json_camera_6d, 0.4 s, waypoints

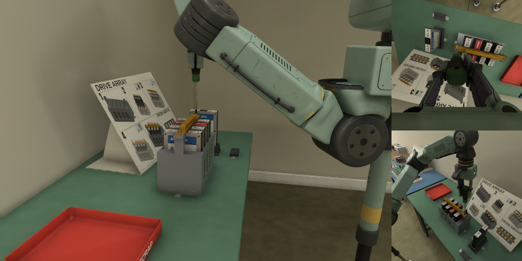R -1 -205 945, -1 95 33, 0 33 -95, 31. Base. Camera 385, 1 -96 -27
{"arm": {"position": [-0.001, -0.205, 0.945], "rotation": [1.000, 0.009, 0.003, 0.000, 0.326, -0.945], "gripper": 0.031}, "base": [0.000, 0.000, 0.000]}

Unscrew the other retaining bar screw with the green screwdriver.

{"arm": {"position": [0.001, -0.202, 0.943], "rotation": [0.537, -0.263, 0.801, 0.843, 0.172, -0.509], "gripper": 0.001}, "base": [0.000, 0.000, 0.000]}
